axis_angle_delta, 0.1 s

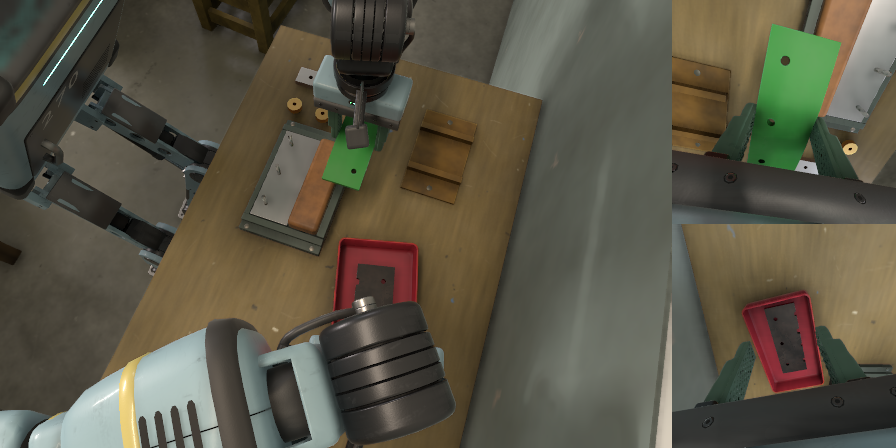R 621 -251 157, 0 3 -100, -97 -24 -1, 63. L 512 54 99, 0 0 -100, -100 -1 0, 54. Base. Camera 597 -279 663, -12 32 -94, 94 33 0

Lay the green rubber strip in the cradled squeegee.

right position: 0.1 -0.1 0.2; rotation: -0.98 -0.22 0.01 1.8
left position: -3.0 -1.6 -0.1; rotation: -0.40 0.89 -0.23 0.3; gripper: 5.4
base: 0.0 0.0 0.0
